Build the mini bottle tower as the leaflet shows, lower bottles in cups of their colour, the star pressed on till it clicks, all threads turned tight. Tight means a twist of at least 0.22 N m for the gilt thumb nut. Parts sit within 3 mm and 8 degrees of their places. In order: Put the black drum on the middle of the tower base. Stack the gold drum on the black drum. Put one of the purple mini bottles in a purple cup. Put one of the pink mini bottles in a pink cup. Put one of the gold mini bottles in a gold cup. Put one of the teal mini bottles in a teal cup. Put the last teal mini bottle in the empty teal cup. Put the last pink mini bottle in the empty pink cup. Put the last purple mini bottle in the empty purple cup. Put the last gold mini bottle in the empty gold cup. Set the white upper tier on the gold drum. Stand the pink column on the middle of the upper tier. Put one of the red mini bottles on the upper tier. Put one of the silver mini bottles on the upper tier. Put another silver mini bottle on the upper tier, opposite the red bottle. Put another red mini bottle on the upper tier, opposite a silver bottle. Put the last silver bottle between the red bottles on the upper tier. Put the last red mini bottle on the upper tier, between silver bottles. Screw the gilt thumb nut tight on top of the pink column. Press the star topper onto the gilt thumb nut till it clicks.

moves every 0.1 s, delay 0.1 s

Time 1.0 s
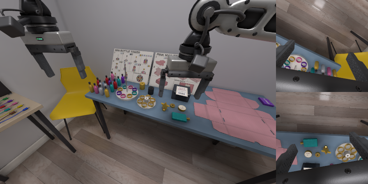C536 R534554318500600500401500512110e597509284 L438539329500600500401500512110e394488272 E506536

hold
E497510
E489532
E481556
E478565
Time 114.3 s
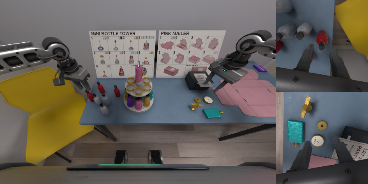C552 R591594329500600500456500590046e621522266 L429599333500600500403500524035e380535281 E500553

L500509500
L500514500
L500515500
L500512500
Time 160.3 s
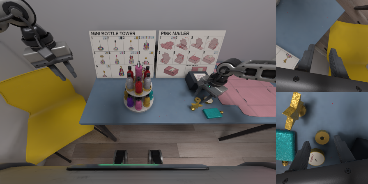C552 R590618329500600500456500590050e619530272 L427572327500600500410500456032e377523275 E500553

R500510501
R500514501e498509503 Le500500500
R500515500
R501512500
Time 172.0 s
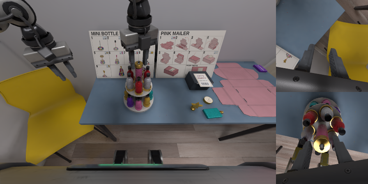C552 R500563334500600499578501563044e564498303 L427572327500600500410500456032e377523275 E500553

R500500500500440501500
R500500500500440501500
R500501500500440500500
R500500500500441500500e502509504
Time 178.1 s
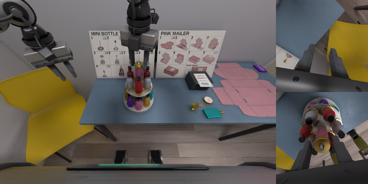C552 R500564334500600499598500480044e561492300 L427573327500600500410500456032e377523275 E500553

R500500500500440501500
R500500500500440500500
R500500500500440500500e504511505
R500501500500440501500
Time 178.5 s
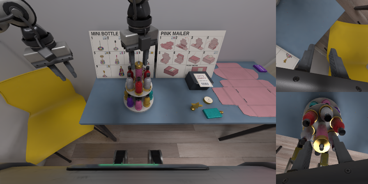C552 R500564334500600499584500554044e564497303 L427573327500600500410500456032e377523275 E500553

R500500500500440501500
R500500500500441500500
R500500500500441500500e502509504
R500500500500440501500
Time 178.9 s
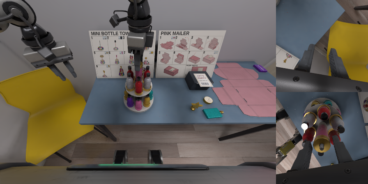C552 R500564334500600499512501599044e565502305 L427572327500600500410500456032e377523275 E500553

R500500500500440501500
R500501500500440500500
R500500500500440500500
R500500500500440500500e501507502
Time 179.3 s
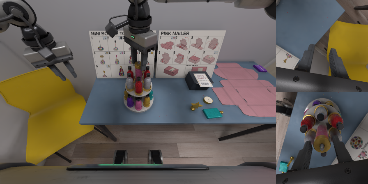C552 R500564334500600499423500564044e567508307 L427573327500600500410500456032e377523275 E500553

R500500500500440500500
R500500500500440501500
R500500500500442501480
R500501500500460500500
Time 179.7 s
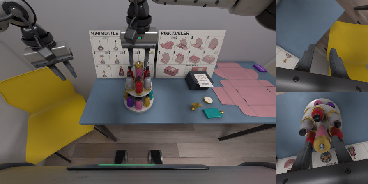C552 R500564334500600499402499481044e568511308 L427572327500600500410500456032e377523275 E500553

R500500500500483500500
hold
R500500500500502500500
R500500500500520499500
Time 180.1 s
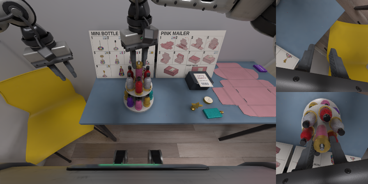C552 R500564334500600499410499457032e567512308 L427572327500600500410500456032e377523275 E500553

R500501500500543499500e498491498
R500501500500557499500
R500501500500560500500
R500501500500560500500
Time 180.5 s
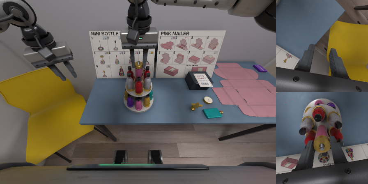C552 R500564334500600499402500519032e567509308 L427573327500600500410500456032e377523275 E500553

R500501500500560499500e498488496
R500501500500560499500
R500501500500560499500
R500501500499560499500
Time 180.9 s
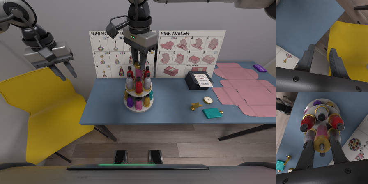C552 R500564334499600500453500588032e566505306 L427573327500600500410500456032e377523276 E500553

R500501500499560499500e496488495
R500501500499560499500
R500500500499560499500
R500500500499560499500
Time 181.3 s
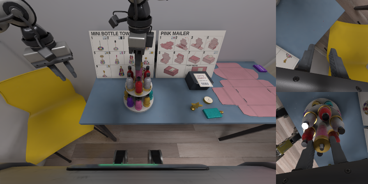C552 R500564334500600500538500592032e565499304 L427572327500600500410500456032e377523275 E500553

R500500500499560500500e494486494
R500500500499560500500
R500500500499560500500
R500500500499560500500
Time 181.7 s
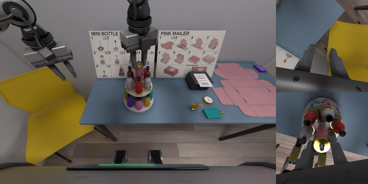C552 R500564334500600500596500529032e562494301 L427572327500600500410500456032e377523275 E500553

R500500500500560500500
R500501500500560500500e490485491
R500501500500560499500
R500501500500560499500
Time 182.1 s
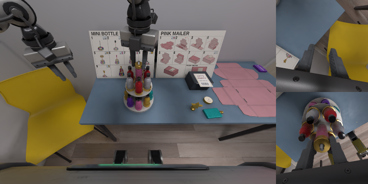C552 R500564334500600500583500444032e559488298 L427573327500600500410500456032e377523275 E500553

R500501500499560499500
R500501500499560499500
R500501500499560499500
R500501500499560499500
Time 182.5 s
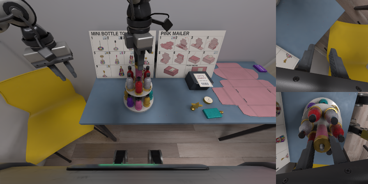C552 R500564334499600500509500400032e553482293 L427573327500600500410500456032e377523276 E500553

R500501500499558499500e479486485
R500500500499540499500
hold
R500500500499503500500
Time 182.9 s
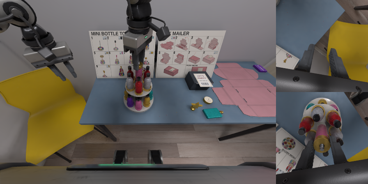C552 R500564334500600500446500416032e547478289 L427573327500600500410500456032e377523276 E500553

hold
R500500500500500500512
hold
R500500500499498500500
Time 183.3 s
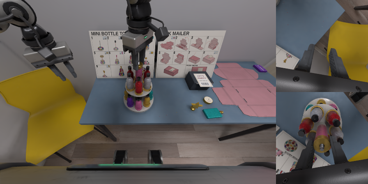C552 R500564334500600500443500418044e547478289 L427573327500600500410500456032e377523275 E500553

R500500500499480500500
R500500500500456500500
R500501500500443501500
R500500500500441501500
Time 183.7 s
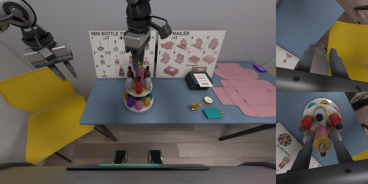C552 R500564334500600500482500402044e552481292 L427573327500600500410500456032e377523275 E500553

R500500500500441500500
R500500500500440500500
R500500500500440500500
R501500500500440501500e510512508
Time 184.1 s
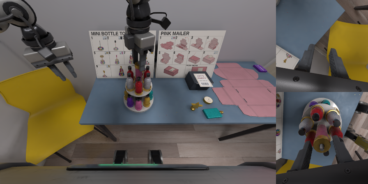C552 R500564334500600499556499417044e557486296 L427573327500600500410500456032e377523275 E500553

R500500500500440501500
R500500500500440500500
R500500500500441500500
R500501500500441501500
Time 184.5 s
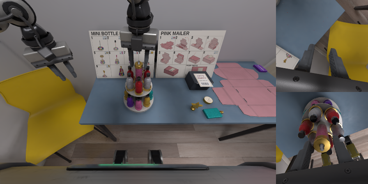C552 R500564334500600499600500502044e562493301 L427572327500600500410500456032e377523275 E500553

R500501500500440501500
R500500500500440500500e505511506
R500500500500440500500
R500500500500440501500
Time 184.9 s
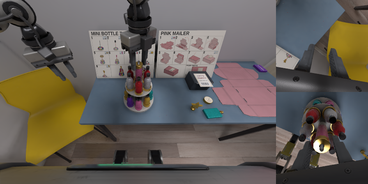C552 R500564334500600499562500579044e564499304 L427573327500600500410500456032e377523275 E500553

R500500500500440501500
R500500500500440500500e503510503
R500500499500440500500
R500500500500440501500
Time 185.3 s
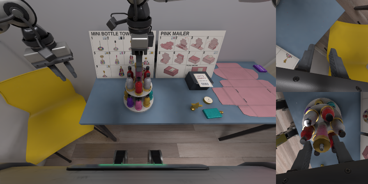C552 R500564334500600499478501598044e566504306 L427573327500600500410500456032e377523275 E500553

R500501500500440501500
R500501500500441500500e501508503
R500500500500441500500
R500500500500440500500
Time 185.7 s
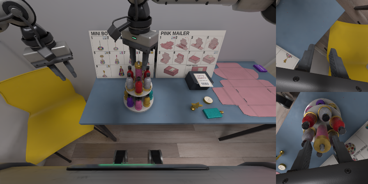C552 R500564334500600500411500545044e567508307 L427572327500600500410500456032e377523275 E500553

R501500500500440500500
R500500500500441501480e501506502
R499500500500460501500
R500500500500483500500
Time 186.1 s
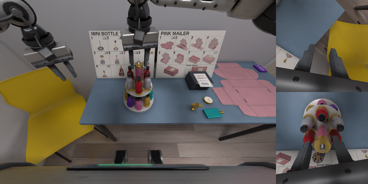C552 R500564334499600500407499463032e567512308 L427573327500600500410500456032e377523275 E500553

hold
R500500500500502499500
R500500500500521499500
R500500500500543499490
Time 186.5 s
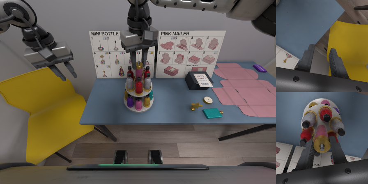C552 R500564334500600499410499457032e567512308 L427573327500600500410500456032e377523275 E500553

R501500500500556499500
R501500500500560499500
R500500500500560499500e498489496
R500500500499560499500
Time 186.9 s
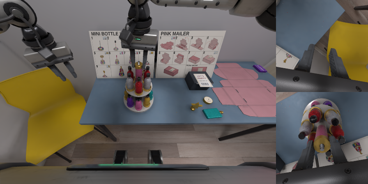C552 R500564334499600500404499530032e567509308 L427573327500600500410500456032e377523275 E500553

R500500500499560499500
R500500500499560499500e496488496
R500500500499560499500
R500500500499560499500
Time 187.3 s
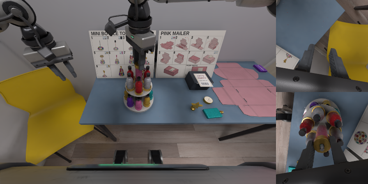C552 R500564334499600500462500593032e566504306 L427572327500600500410500456032e377523275 E500553

R500500500499560499500
R500500500499560499500e495487495
R500500500499560500500
R500500500499560500500
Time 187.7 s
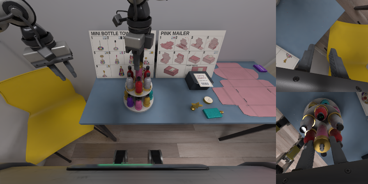C552 R500564334500600500557500582032e564498303 L427572327500600500410500456032e377523275 E500553

R500500500499560500500
R500500500499560500500e493486493
R500500500499560500500
R500500500499560500500
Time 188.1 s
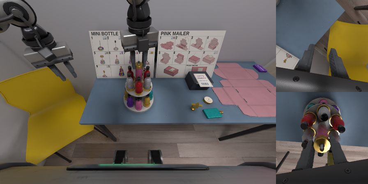C552 R500564334500600500598500519032e562494301 L427573327500600500410500456032e377523275 E500553

R500500500500560500500
R500500500500560499500
R500500500500560499500e487484489
R500500500499560499500
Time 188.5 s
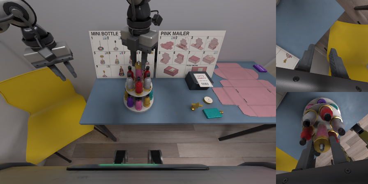C552 R500564334500600500569500427032e557486297 L427573327500600500410500456032e377523275 E500553

R500500500499560499500
R500501500499560499500
R500501500499560499500
R500501500499558499500e479487486
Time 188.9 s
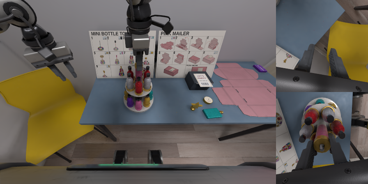C552 R500564334500600500487500401032e551481292 L427573327500600500410500456032e377523276 E500553

R500500500499540500500
R500500500499517500500
hold
hold
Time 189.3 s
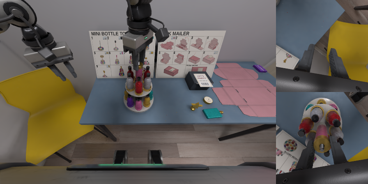C552 R500564334500600500443500418032e547478289 L427573327500600500410500456032e377523275 E500553

R500500500499499500512
hold
hold
hold
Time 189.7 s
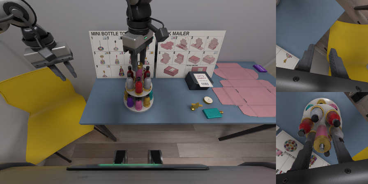C552 R500564334500600500444500417044e547478289 L427573327500600500410500456032e377523275 E500553

R500500500500499500500
R500500500500481500500
R500500499500459500500
R500501500500447500500
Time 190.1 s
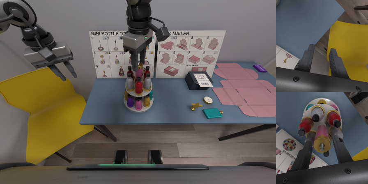C552 R500564334500600499461499408044e550480291 L427573327500600500410500456032e377523275 E500553

R500501500500444500500
R500500500500444501500
R500500500500444501500
R501500500500443500500
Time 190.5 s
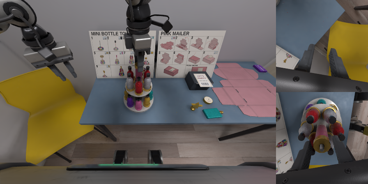C552 R500565334500600499531499405044e555484295 L427573327500600500410500456032e377523275 E500553

R500500500500443500500
R500500500500444500500e508511507
R500500500500444501500
R500500500500443501500
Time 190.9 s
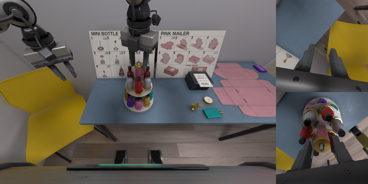C552 R500564334500600499595500469044e561491300 L427573327500600500410500456032e377523275 E500553

R500501500500443501500
R500500500500444500500
R500500500500444500500
R500500500500443500500e504510505
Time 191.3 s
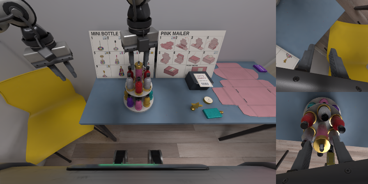C552 R500564334500600499587500550044e564497303 L427573327500600500410500456032e377523275 E500553

R500500500500443501500
R500500500500444501500
R500501500500444501500
R500500500500443500500e502509503
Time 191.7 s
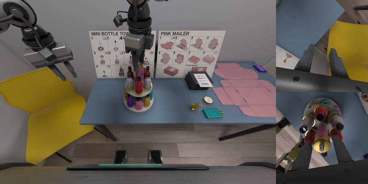C552 R500565334500600499521501598044e566502305 L427573327500600500410500456032e377523275 E500553

R500500500500445500480
R499500500500462500500
R500500500500484500500
hold
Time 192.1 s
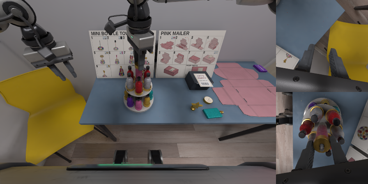C552 R500564334500600499457501590033e566505306 L427572327500600500410500456032e377523275 E500553

R500500500500502500500
R500500500500519500500
R500500500500542500500
R500500500500554500500e498489496
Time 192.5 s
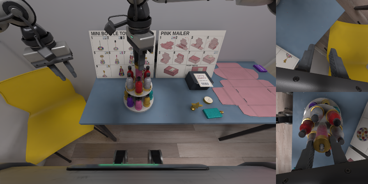C552 R500564334500600499475501597033e566503306 L427572327500600500410500456032e377523275 E500553

R500500500500557500500
R500500500500558500500
R500500500500558499500e495487494
R500501500500557499500
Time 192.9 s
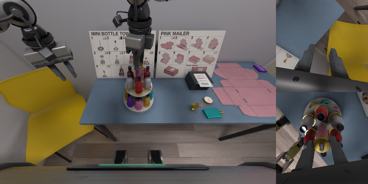C552 R500564334500600500556501583033e564498303 L427573327500600500410500456032e377523275 E500553

R500501500500557499500
R500501500500558499500e493486493
R500501500500558499500
R500501500500557499500
